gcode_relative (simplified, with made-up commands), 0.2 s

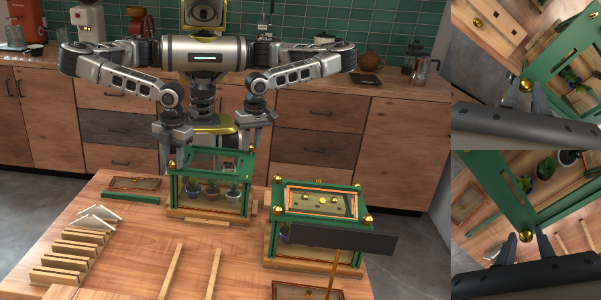R 406 -115 191, 0 0 -100, 58 82 0, 35. L 320 137 198, 0 0 -100, 25 -97 0, 24. Base. Camera 1378 -117 735, -88 14 -46, 14 99 5

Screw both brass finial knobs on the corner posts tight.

T2 G91 G1 X0.2 Y-0.1 Z-3.6 A0.0 B0.0 C0.0 S0.4
